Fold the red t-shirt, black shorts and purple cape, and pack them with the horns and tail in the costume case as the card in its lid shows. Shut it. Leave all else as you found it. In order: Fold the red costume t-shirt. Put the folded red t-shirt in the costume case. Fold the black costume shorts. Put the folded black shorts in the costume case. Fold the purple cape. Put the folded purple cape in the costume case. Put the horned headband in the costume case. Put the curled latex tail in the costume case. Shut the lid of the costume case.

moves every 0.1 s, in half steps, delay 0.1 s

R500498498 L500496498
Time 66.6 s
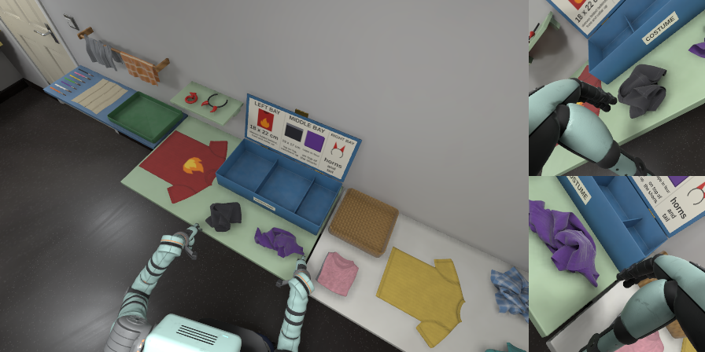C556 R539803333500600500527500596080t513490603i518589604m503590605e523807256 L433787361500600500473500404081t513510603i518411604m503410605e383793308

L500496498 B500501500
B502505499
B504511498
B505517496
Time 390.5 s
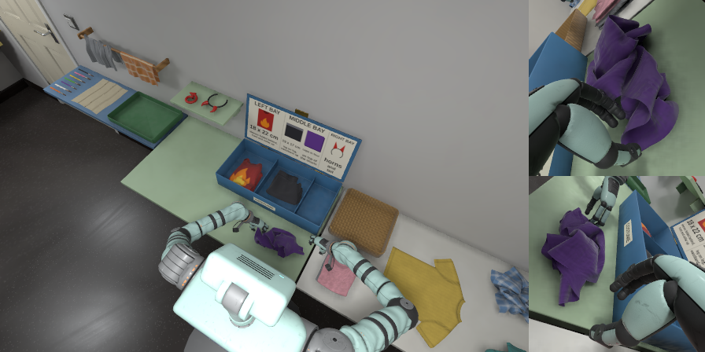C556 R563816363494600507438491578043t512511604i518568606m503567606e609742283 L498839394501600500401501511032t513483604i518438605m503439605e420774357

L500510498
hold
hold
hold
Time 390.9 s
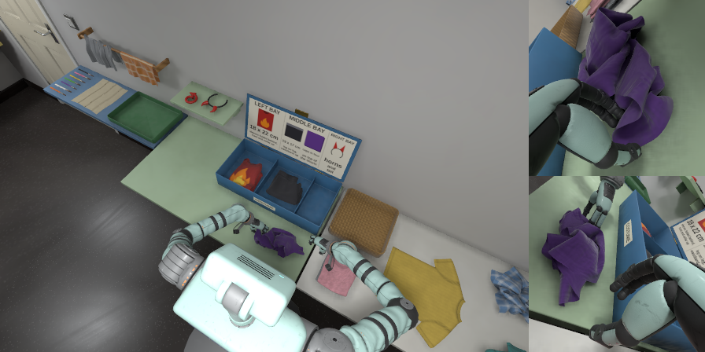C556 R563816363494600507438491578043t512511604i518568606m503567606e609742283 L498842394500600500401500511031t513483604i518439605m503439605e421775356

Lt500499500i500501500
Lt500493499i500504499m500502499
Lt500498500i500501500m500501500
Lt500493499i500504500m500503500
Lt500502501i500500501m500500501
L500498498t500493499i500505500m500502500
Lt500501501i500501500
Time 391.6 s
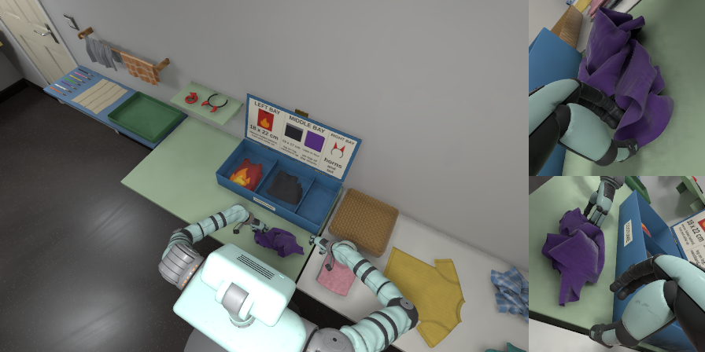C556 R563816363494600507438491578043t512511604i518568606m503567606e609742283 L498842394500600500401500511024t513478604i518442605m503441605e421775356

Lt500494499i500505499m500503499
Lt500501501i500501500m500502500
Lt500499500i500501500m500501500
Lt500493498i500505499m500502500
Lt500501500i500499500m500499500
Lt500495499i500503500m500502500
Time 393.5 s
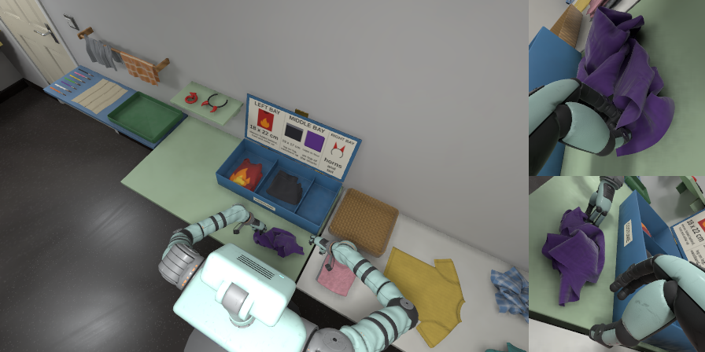C556 R563816363494600507438491578043t512511604i518568606m503567606e609742283 L498843394500600500401500510000t513464603i517454604m503453604e422775356

Lt502486493i499511495m500503499
Lt503480489i499516492m501505498
L498498500t505478488i501518492
Li499518491
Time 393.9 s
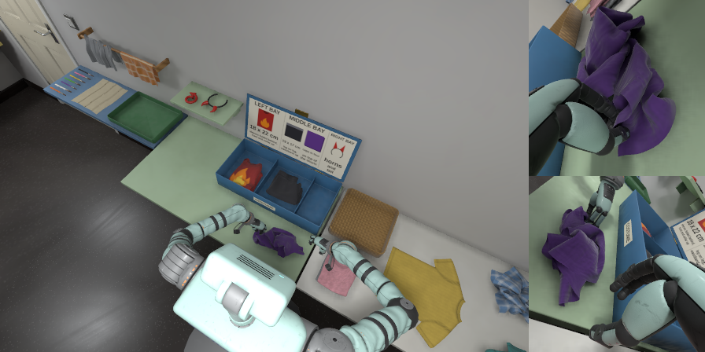C556 R563816363494600507438491578043t512511604i518568606m503567606e609742283 L498842394499600500401500510000t512462602i517455604m504456603e422775356

Lt504477487m500505497
Li499519491m500506498
hold
Lm500506497
Lt504476486i498519490m500506497
Lt504475486
hold
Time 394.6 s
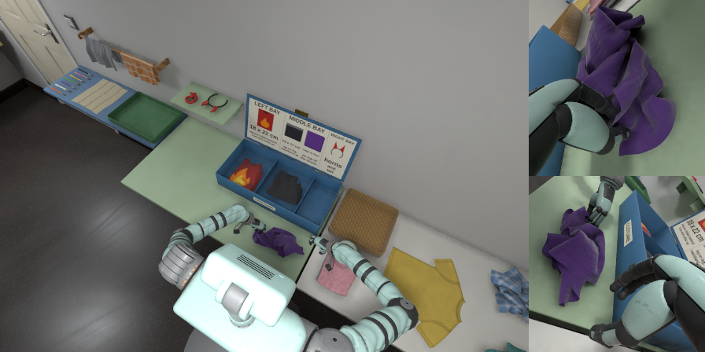C556 R563816363494600507438491578043t512511604i518568606m503567606e609742283 L498843394499600500401500510000t512462602i518456605m503458603e422775356

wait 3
Li498520490
hold
hold
Lt505475486m501506497
hold
Li498520489m501507496
hold
L500496498
L500488498t505475485
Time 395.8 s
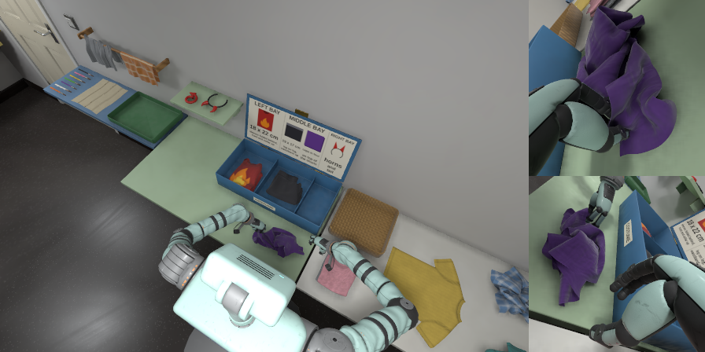C556 R563816363494600507438491578043t512511604i518568606m503567606e609742283 L498842394499600500401500510000t512461602i518456605m502458604e422775356

L500478498500500498500
L498468498500498496500
L500458498500496496500
L500456498500496496500
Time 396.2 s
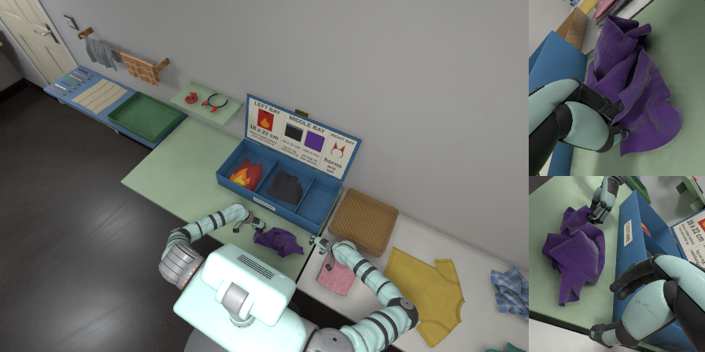C556 R563816363494600507438491578043t512511604i518568606m503567606e609742283 L498837394501600500400501509000t511461602i518456605m502458604e419774357

L500456500500496496500e488494501
L502456500500496496500
L502456500500496494500
L500456500498496494500
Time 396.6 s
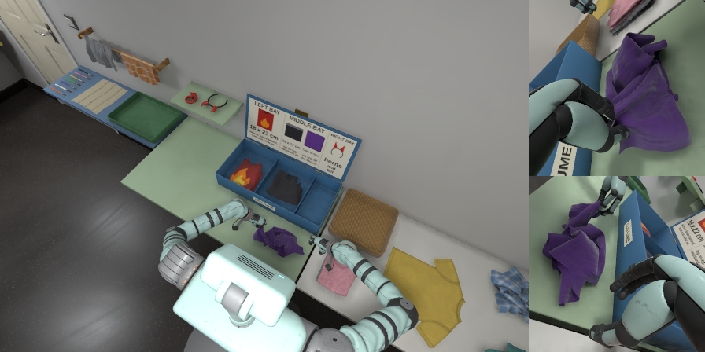C556 R563816363494600507438491578043t512511604i518568606m503567606e609742283 L499827394505600500400505506000t511461602i518456605m502458604e415772357

L500456500498496496500
L502456500500494494500
L502456500500494494500
L502456500500494494500
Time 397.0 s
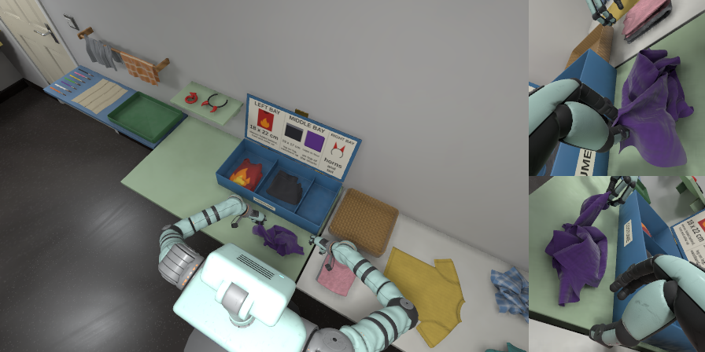C556 R563816363494600507438491578043t512511604i518568606m503567606e609742283 L499819394509600500400509502000t511461602i518456605m502458604e412770358

L502456500500492494500
L502456500498492494500
L502456498498492494500
L502456500501490492500
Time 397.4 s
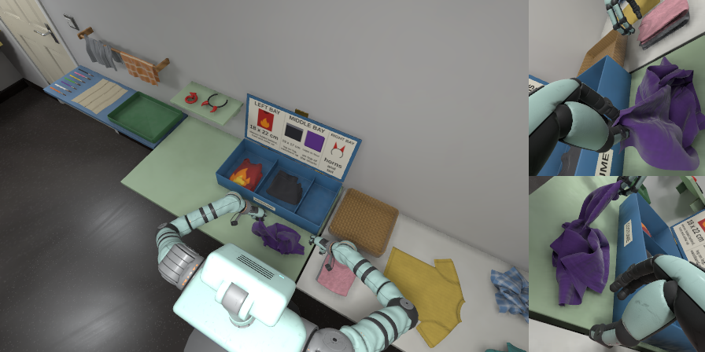C556 R563816363494600507438491578043t512511604i518568606m503567606e609742283 L500809395513599500401513496000t511461602i518456605m502458604e409767359

L502456500501490492500e492498495
L502456500501490492500
L502458500500490494500
L502466498500492494500
